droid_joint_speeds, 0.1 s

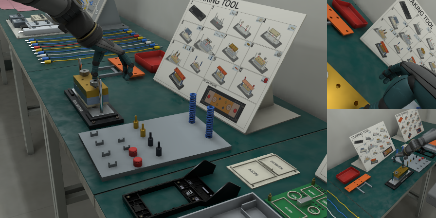R joints 68 70 78 127 -119 53 76, 483 14 91, 0 0 -100, 100 -1 0, 66, tips 20 -3 104, 18 76 105, 3 76 106. Torso joints 582. Base. Camera 175 -869 434, 42 81 -42, 89 -46 1

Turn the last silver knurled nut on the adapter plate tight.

[0.21, -0.05, 0.01, 0.10, 0.01, -0.09, -0.08, 0.27, -0.008, 0.011, -0.003, 0.000, 0.000, 0.000, 0.000, 0.000, 0.000, 0.000, 0.000, 0.000, 0.00]
